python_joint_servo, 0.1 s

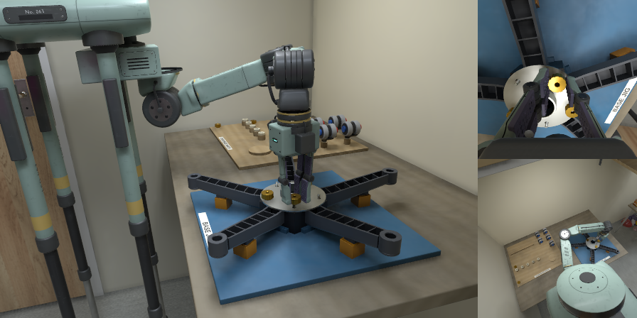R joints 15 106 85 97 -107 -92 -33, 441 -468 99, 0 0 -100, -99 -17 0, 25. Torso joints 596. Base. Camera 181 -1066 419, 23 91 -35, 96 -26 -6
arm.servo_j([0.262, 1.856, 1.488, 1.691, -1.861, -1.613, -0.573])
arm.gripper.move(0.025)
torso.move(0.596)
base.move(0.000, 0.000, 0.000)

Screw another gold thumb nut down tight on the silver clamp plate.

arm.servo_j([0.261, 1.848, 1.495, 1.697, -1.852, -1.606, -0.576])
arm.gripper.move(0.000)
